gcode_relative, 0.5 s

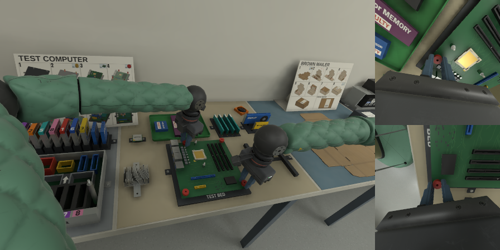R 495 -111 846, 0 0 -100, 97 24 0, 20. L 711 58 849, 0 0 -100, -89 -46 0, 20. Base. Camera 208 247 1380, 72 -27 -64, -23 -96 14

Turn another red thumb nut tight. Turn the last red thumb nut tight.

T1 G91 G1 X-0.3 Y0.1 Z-0.4 A0.1 B-0.2 C33.5 S34.5
T2 G91 G1 X1.2 Y-0.7 Z1.0 A0.0 B-0.1 C33.7 S34.5
